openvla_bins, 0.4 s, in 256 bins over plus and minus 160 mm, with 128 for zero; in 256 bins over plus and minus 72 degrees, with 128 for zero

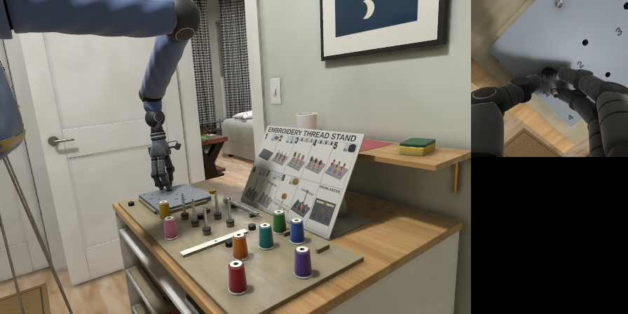R -277 106 1318, 15 98 10, -21 13 -97, 22, tips 0 -23 176, 15 22 178, -15 20 177. Camera 422, -8 -97 -21

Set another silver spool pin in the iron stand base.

127 109 124 128 128 128 40 128 128 128 128 128 128 128 129 129
